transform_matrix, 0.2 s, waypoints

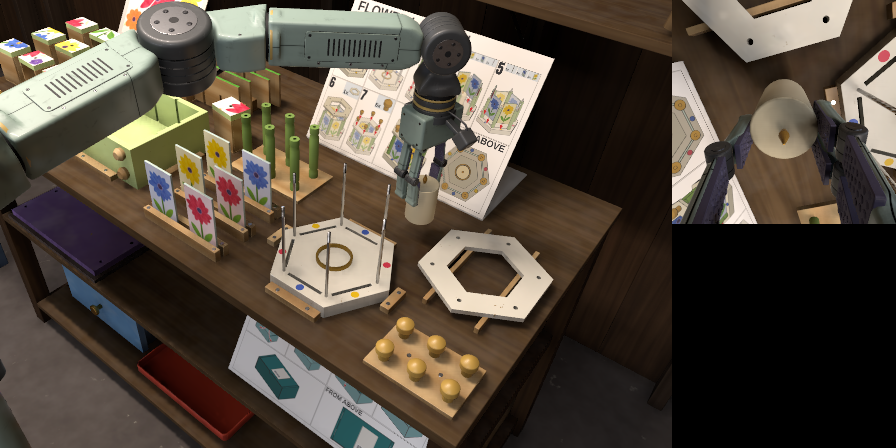R 697 -481 105, 0 -1 -100, -78 63 0, 48. Camera -140 -526 701, 75 17 -64, 25 -97 4
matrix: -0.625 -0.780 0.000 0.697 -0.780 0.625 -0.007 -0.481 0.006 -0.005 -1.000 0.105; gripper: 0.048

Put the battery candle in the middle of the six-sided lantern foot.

matrix: -0.626 -0.780 -0.002 0.694 -0.780 0.626 -0.006 -0.480 0.006 -0.002 -1.000 0.160; gripper: 0.039
